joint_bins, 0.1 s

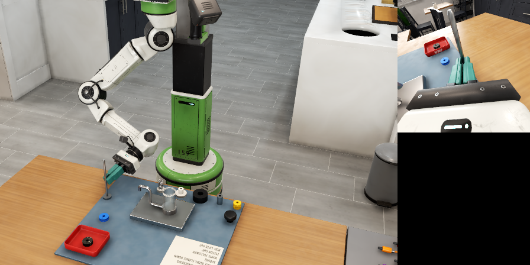R joints 59 56 -141 110 -34 -93 -64, 794 -17 88, 88 -35 -31, -37 -93 0, 7. Torso joints 560. Base. Camera 1951 705 1078, -82 -27 -51, -32 95 2

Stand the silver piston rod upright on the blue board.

129 128 128 129 128 129 129 128 128 128 128 128
